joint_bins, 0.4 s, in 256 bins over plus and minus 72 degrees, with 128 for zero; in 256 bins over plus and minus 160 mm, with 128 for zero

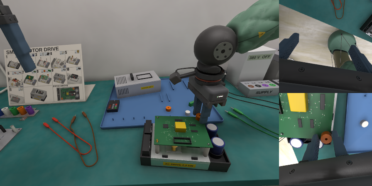R joints 134 24 -120 122 -58 65 169, 571 12 954, 0 0 -100, 100 0 0, 29. L joints 2 123 22 115 130 -95 33, 531 446 1183, 0 0 -100, 0 -100 0, 110. Torso joints 474. Camera 278 228 1251, 84 -10 -53, -16 -98 -7

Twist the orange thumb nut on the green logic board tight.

120 132 136 128 122 135 81 66 128 128 128 128 128 128 128 255 128
